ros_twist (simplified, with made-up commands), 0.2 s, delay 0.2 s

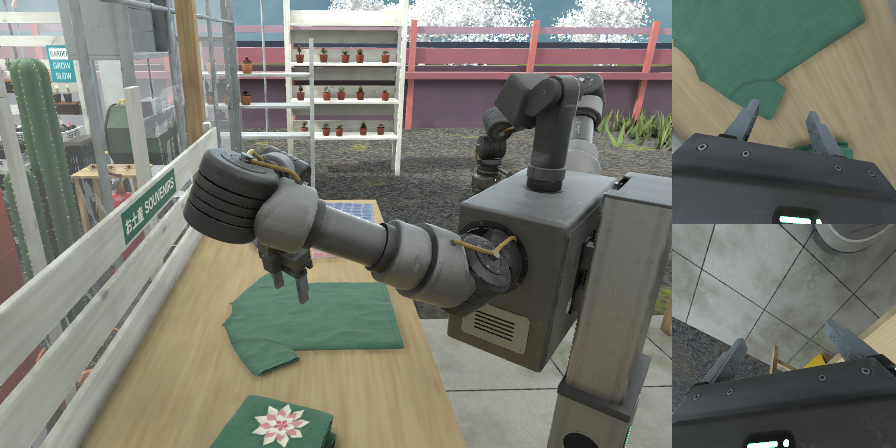R 363 -519 976, 0 0 -100, 0 100 0, 110. L 443 276 996, 8 -24 -97, -99 5 -9, 66. Base. Camera -200 906 1486, 59 -72 -36, -77 -64 0

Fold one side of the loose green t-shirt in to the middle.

right_twist: {linear: {x: 0.000, y: 0.000, z: 0.000}, angular: {x: 0.00, y: 0.00, z: 0.00}}
right_gripper: {position: 0.110}
left_twist: {linear: {x: 0.016, y: 0.055, z: -0.080}, angular: {x: -0.18, y: -0.02, z: 0.64}}
left_gripper: {position: 0.058}
cmd_vel: {linear: {x: 0.000, y: 0.000}, angular: {z: 0.00}}
